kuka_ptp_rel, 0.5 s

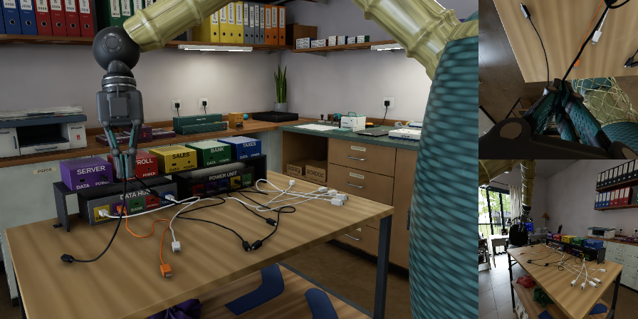R joints 137 4 42 93 -18 -60 86, 685 124 228, -19 18 -97, -69 -73 0, 3. Torso joints 608. Base. Camera 132 565 398, 54 -81 -23, -84 -55 -2

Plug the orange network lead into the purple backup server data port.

PTP_REL {A1 -3.80, A2 -1.99, A3 2.37, A4 -10.54, A5 -1.85, A6 -8.54, A7 -6.67}
GRIP(0.0)
SET_torso({t1 1.1})
